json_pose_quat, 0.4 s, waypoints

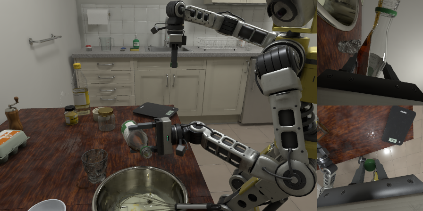R 440 116 1081, 0 0 -100, 55 -84 0, 30. L 384 458 905, 73 68 -3, 13 -10 99, 64. Camera -11 911 1261, 51 -77 -38, -83 -56 1
{"right": {"position": [0.440, 0.116, 1.081], "rotation": [0.001, -0.958, -0.286, -0.001], "gripper": 0.030}, "left": {"position": [0.384, 0.458, 0.905], "rotation": [0.223, 0.339, 0.633, 0.660], "gripper": 0.064}}

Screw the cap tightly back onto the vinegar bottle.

{"right": {"position": [0.441, 0.116, 1.081], "rotation": [-0.001, -0.958, -0.286, -0.003], "gripper": 0.000}, "left": {"position": [0.388, 0.439, 0.929], "rotation": [0.149, 0.439, 0.586, 0.665], "gripper": 0.054}}
